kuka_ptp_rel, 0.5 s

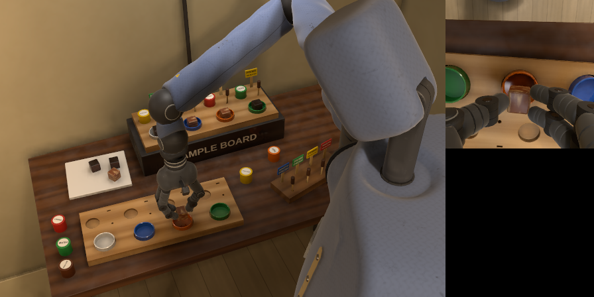R joints 90 69 -117 116 -66 -12 101, 571 -469 85, 1 -1 -100, 83 56 1, 24, tips 0 -25 178, 15 22 179, -15 22 179. Torso joints 884. Base. Camera 110 559 1298, 23 -71 -66, -96 -27 -4

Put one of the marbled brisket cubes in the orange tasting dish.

PTP_REL {A1 -0.93, A2 -0.21, A3 -0.07, A4 -0.30, A5 0.81, A6 -0.54, A7 -0.45}
GRIP(9.5)
